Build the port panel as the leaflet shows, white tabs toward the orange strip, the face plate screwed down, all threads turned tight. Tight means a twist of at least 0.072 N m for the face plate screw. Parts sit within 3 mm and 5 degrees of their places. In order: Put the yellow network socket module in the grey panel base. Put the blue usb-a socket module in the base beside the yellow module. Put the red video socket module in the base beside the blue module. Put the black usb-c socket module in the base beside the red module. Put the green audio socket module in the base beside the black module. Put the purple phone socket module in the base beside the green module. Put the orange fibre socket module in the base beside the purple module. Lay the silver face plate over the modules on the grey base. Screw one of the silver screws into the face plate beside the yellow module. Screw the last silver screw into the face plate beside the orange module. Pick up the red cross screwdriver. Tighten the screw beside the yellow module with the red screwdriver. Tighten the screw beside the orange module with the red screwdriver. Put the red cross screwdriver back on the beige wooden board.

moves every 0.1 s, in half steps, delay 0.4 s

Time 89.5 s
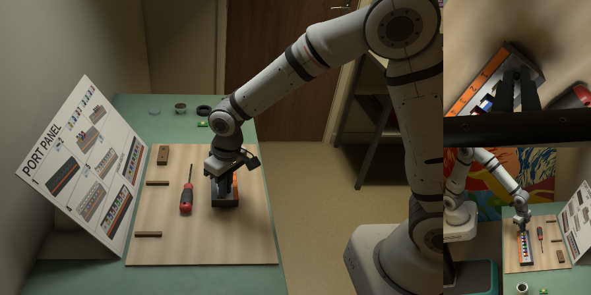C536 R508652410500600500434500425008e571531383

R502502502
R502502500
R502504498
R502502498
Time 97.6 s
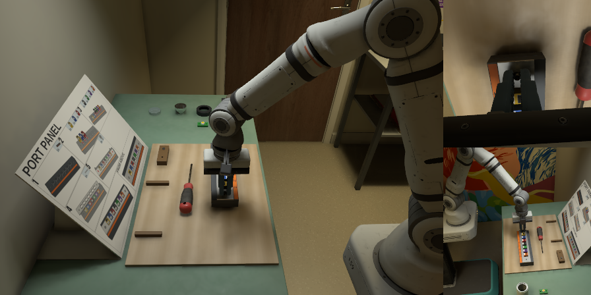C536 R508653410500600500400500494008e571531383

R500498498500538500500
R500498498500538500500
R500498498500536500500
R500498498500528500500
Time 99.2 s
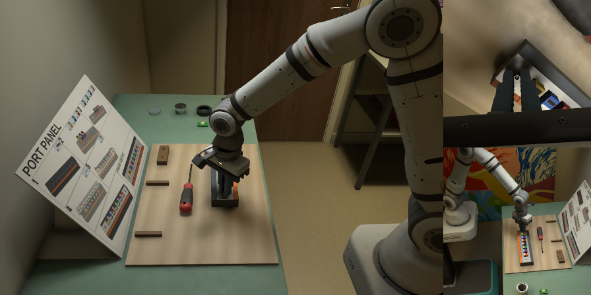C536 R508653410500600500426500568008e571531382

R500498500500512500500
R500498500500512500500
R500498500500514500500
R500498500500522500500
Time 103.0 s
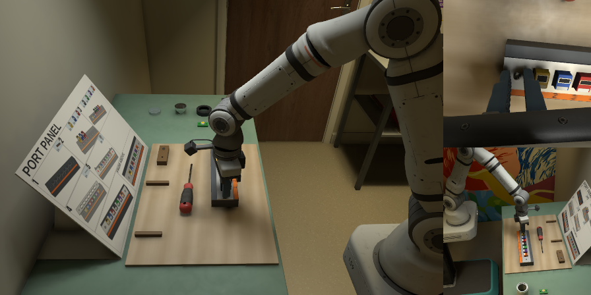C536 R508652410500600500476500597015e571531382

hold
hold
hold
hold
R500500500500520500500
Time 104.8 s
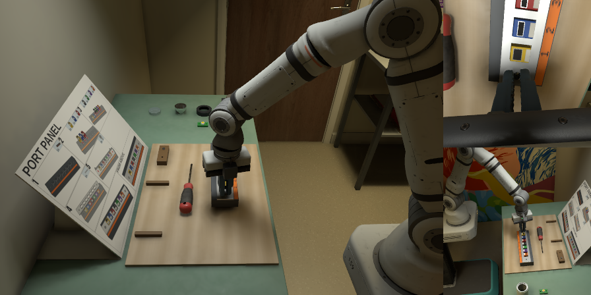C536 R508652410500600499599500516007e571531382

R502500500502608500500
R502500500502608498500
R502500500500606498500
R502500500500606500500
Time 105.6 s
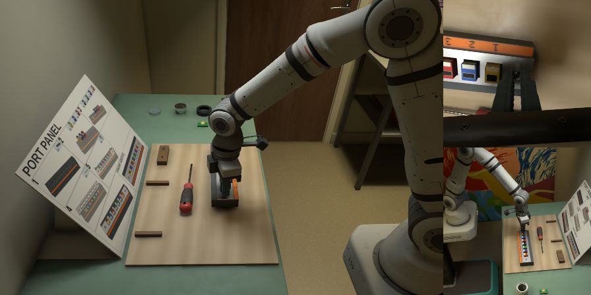C536 R508652410500600500517500401007e571531382

R502500500500500500510
R502500500500500500507
hold
R500498500
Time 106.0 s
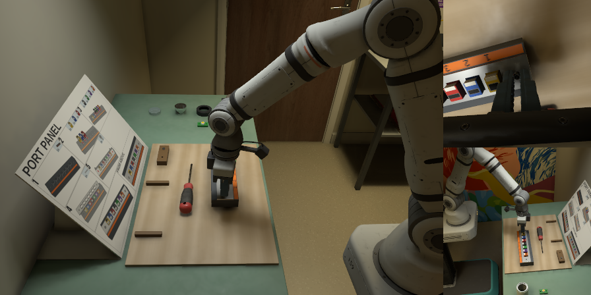C536 R508652410500600500487500401007e571531382

R500498500500496500500
R500498500500460500500
R500500500500416500500
R500500500500394500500
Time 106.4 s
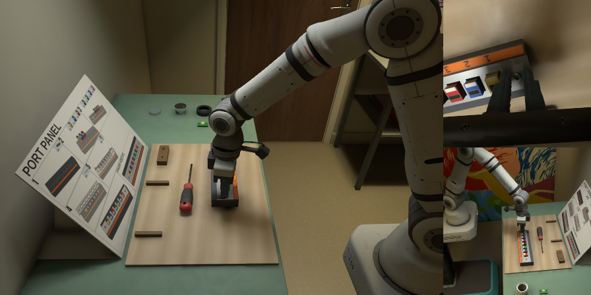C536 R508652410500600500487500401014e571531382

R500500498498390500500
R500500500498388500500
R500500500500388500500
R500500500500388502500
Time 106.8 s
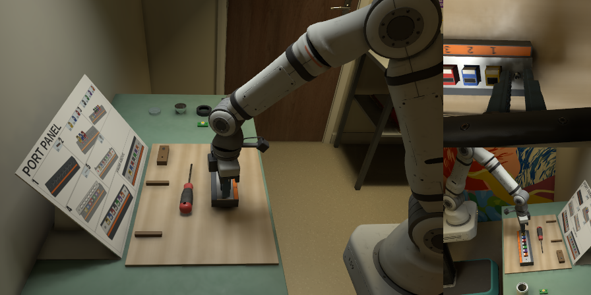C536 R508652410500600500526500403014e571531382

R500498500498388500500
R502500500498390500500
R500500500500390500500
R500500500500388500500
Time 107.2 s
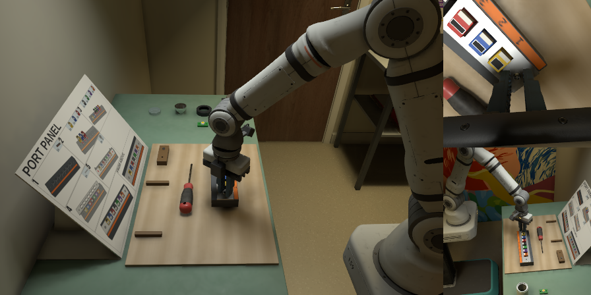C536 R508652410500600500588500453014e571531382

R500500500500388500500
R500500500498390500500
R500498500498390500500
R500500500500388500500
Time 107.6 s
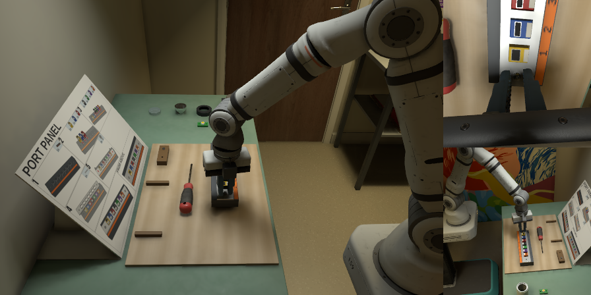C536 R508652410500600500595500531014e571531382

R500500500500388500500
R502500500500388500500
R502500500498392500500
R500500500498416500500
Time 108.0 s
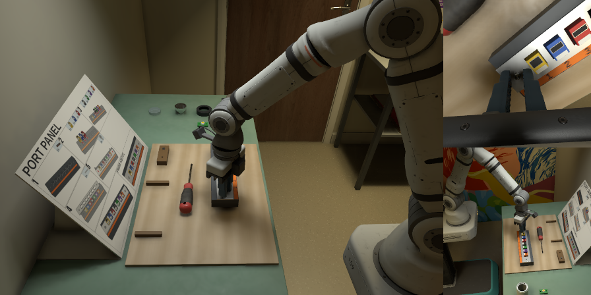C536 R508652410500600500543500590014e571531382

R498500500500444500500
R500498500500460500500
R502498500500464500500
R500500500500464502500
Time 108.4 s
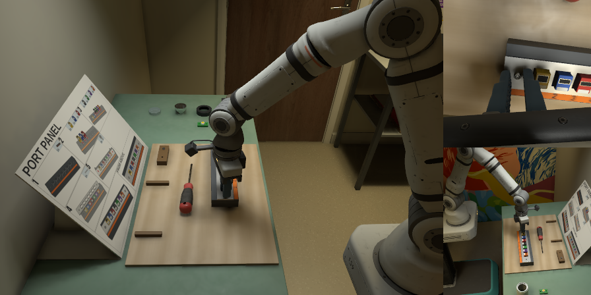C536 R508652410500600499466501594014e571531382

R500500500500464502500
R500500500500464500500
R500500500500464500500
R500500500500464500500
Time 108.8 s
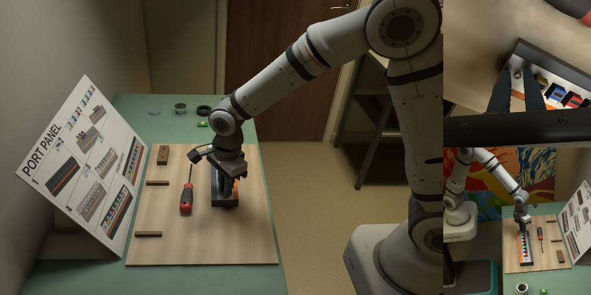C536 R508652410500600500439500579014e571531382

R500500500500464500500
R500498500500464500500
R500500500500460500500
R500500500500436500500
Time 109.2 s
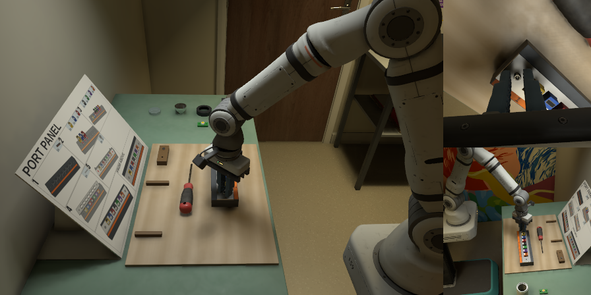C536 R508652410500600500420500560014e571531382

R502500500500408500500
R500500500500392500500
R500500500498390500500
R500500500498388500500
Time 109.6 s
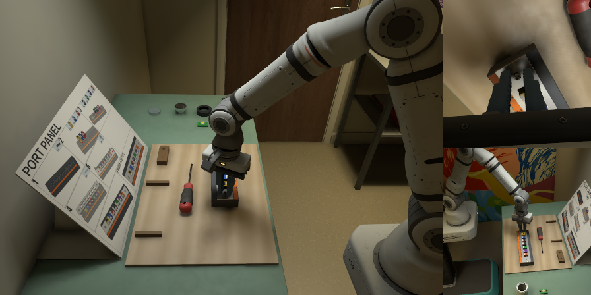C536 R508652410500600500406500534014e571531382

R500498500500394500500
R500498500500430502500
R500500500500472502500
R502500500500494500500
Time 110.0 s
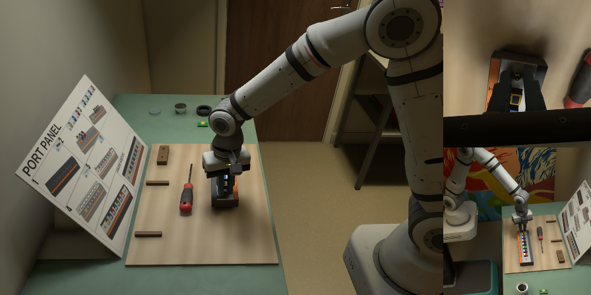C536 R508652410500600500409500459014e571531382

R500500500500500500486
hold
hold
hold
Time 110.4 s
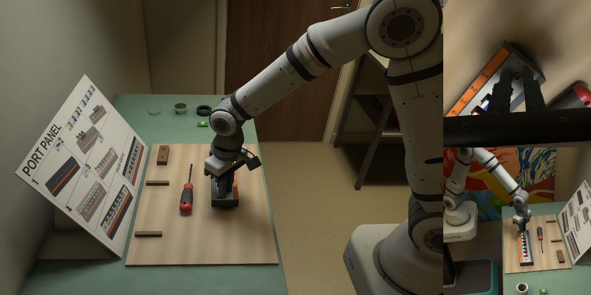C536 R508652410500600500434500425014e571531382

R500500500500506500500
R500500500500540500500
R500500500500582500500
R500500500500606498500
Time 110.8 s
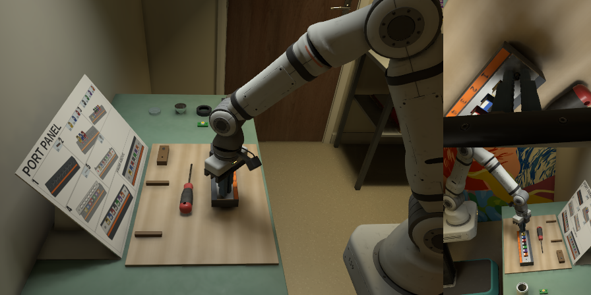C536 R508652410500600500434500425008e571531382

R500500500500612498500
R500500500500612500500
R502500500502608500500
R502500500502584500500
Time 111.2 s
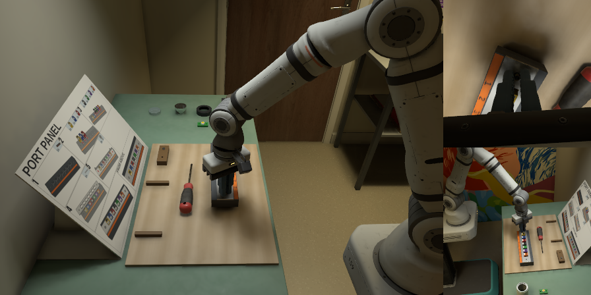C536 R508652410499600500410499456007e571531382

R502500500500556498500
R502500500500540498500
R502500500500536500500
R502500500500536500500
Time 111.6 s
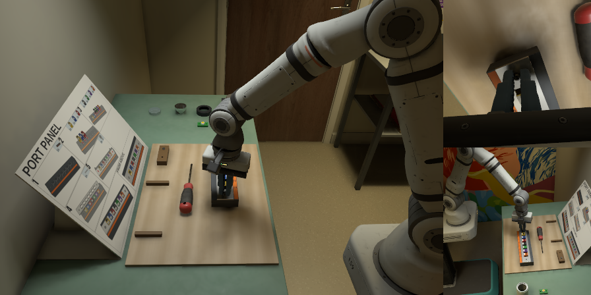C536 R508652410499600500406499533007e571531382

R502500500500536500500
R502500500500536500500
R502500500500536500500
R502500500500536498500
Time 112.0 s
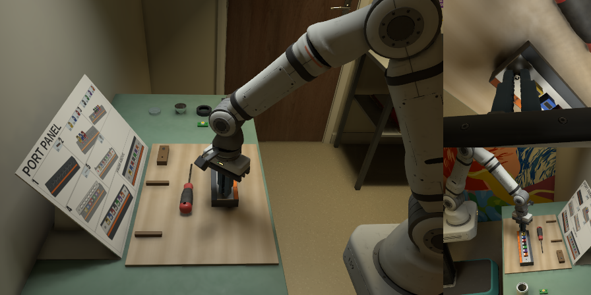C536 R508652410499600500420500560007e571531382

R502500500500536498500
R502500500500538500500
R502500500500540500500
R502500500500564500500
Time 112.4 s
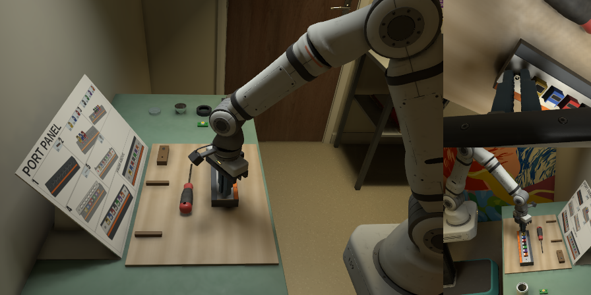C536 R508652410499600500439500579007e571531382

R502500500500592498500
R502500500500608498500
R502500500500610498500
R502500500500610500500
